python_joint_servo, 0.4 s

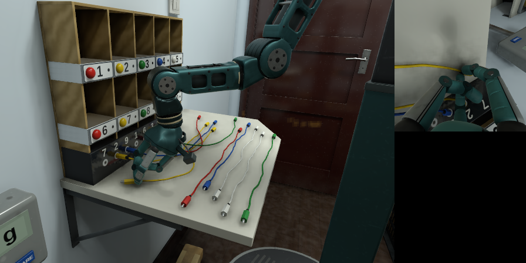R joints -60 19 66 0 -95 1, 315 397 13, 27 44 -86, 44 74 51, 19, tips 0 29 106, 11 6 150, -10 6 150. Torso joints 759. Base. Camera -150 751 353, 60 -72 -35, -76 -65 4
arm.servo_j([-1.041, 0.336, 1.158, -0.001, -1.654, 0.014])
arm.gripper.move(0.019)
arm.move_thumb(0.000, 0.029, 0.106)
arm.move_index(0.011, 0.006, 0.150)
arm.move_middle(-0.010, 0.006, 0.150)
torso.move(0.759)
base.move(0.000, 0.000, 0.000)

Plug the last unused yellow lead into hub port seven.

arm.servo_j([-1.041, 0.337, 1.156, 0.000, -1.653, 0.016])
arm.gripper.move(0.036)
arm.move_thumb(0.000, 0.029, 0.107)
arm.move_index(0.022, 0.012, 0.148)
arm.move_middle(-0.021, 0.012, 0.147)
